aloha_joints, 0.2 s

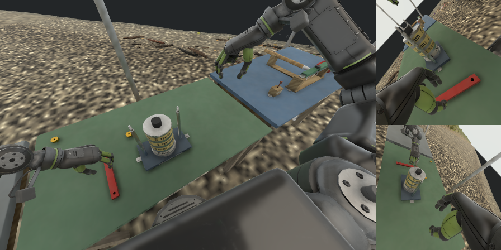R joints 92 75 -62 101 115 -87 -26, 415 -323 1054, 0 0 -100, 53 85 0, 47, tips 15 16 124, 24 78 125, 7 77 126, -10 40 66, -22 39 60. L joints 59 72 -70 117 102 -56 -44, 371 217 808, 0 0 -100, -17 98 0, 42, tips 15 -18 124, 24 -75 125, 6 -76 125, -10 -40 66, -21 -39 59. Torso joints 330. Base. Head -22 52. Camera 91 -29 1292, 57 -23 -79, -38 -93 0
[1.023, 1.248, -1.227, 2.045, 1.773, -0.979, -0.769, 0.43, 0.015, -0.018, 0.124, 0.024, -0.075, 0.125, 0.006, -0.076, 0.125, -0.010, -0.040, 0.066, -0.021, -0.039, 0.059, 1.611, 1.307, -1.075, 1.763, 1.999, -1.515, -0.446, 0.49, 0.015, 0.016, 0.124, 0.024, 0.078, 0.125, 0.007, 0.077, 0.126, -0.010, 0.040, 0.066, -0.022, 0.039, 0.060, 0.330, 0.000, 0.000, 0.000, -0.387, 0.908]

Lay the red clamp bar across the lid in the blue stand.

[0.985, 1.233, -1.245, 2.027, 1.737, -0.945, -0.789, 0.43, 0.015, -0.018, 0.124, 0.024, -0.075, 0.125, 0.006, -0.076, 0.125, -0.010, -0.040, 0.066, -0.021, -0.039, 0.059, 1.611, 1.307, -1.075, 1.763, 1.999, -1.515, -0.446, 0.48, 0.015, 0.017, 0.124, 0.024, 0.077, 0.125, 0.007, 0.077, 0.126, -0.010, 0.040, 0.065, -0.021, 0.039, 0.059, 0.330, 0.000, 0.000, 0.000, -0.384, 0.907]
